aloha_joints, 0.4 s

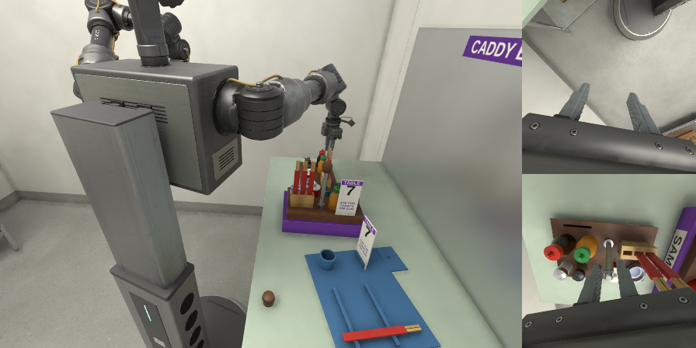R joints 93 15 -133 37 -64 35 -7, 685 -340 1000, -1 0 -100, -80 -60 0, 24. L joints 131 37 -111 130 -72 28 -119, 409 239 1220, 0 0 -100, -86 51 0, 60. Torso joints 855. Base. Camera -428 -483 1507, 78 35 -51, 41 -91 0
[2.292, 0.640, -1.937, 2.270, -1.263, 0.487, -2.073, 0.54, 1.624, 0.253, -2.321, 0.649, -1.118, 0.604, -0.124, 0.22, 0.855, 0.000, 0.000, 0.000]

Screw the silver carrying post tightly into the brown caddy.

[2.289, 0.640, -1.938, 2.271, -1.262, 0.484, -2.072, 0.54, 1.628, 0.260, -2.328, 0.668, -1.105, 0.598, -1.023, 0.22, 0.856, 0.000, 0.000, 0.000]
